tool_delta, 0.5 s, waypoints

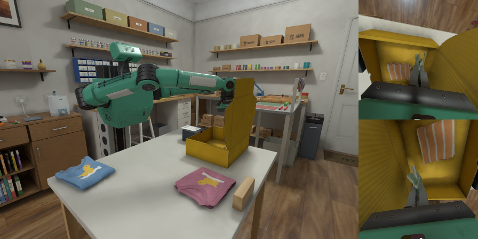R 274 241 853, 23 97 5, -78 15 60, 6. L 318 244 913, -1 97 -23, 78 -14 -61, 3. Base. Camera 401, 0 25 97, 100 0 0

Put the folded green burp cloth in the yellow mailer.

R511518558503499500494 L511480557497500501499 B500500500
